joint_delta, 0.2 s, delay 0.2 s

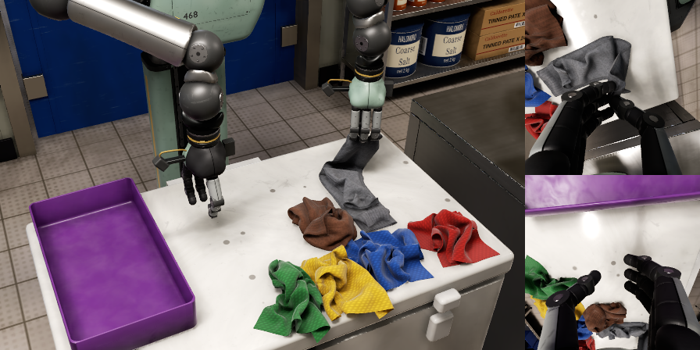R joints 115 28 -121 89 -72 22 -32, 588 -201 971, -1 0 -100, -100 1 1, 34, tips 0 -26 145, 23 25 147, 0 25 147, -23 25 147. L joints 117 35 -118 106 -73 18 129, 517 198 975, -1 2 -100, -87 49 2, 0, tips 0 5 142, 23 -4 145, 0 -11 147, -23 -4 144. Torso joints 716. Base. Camera 1524 -527 1780, -72 34 -60, 43 90 0

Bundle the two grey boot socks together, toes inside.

R500500500501500500500501t500501500i500500500m500500500r500499500 L460432502381491540521501t500495498i500499500m500508497r500500500 B500500500
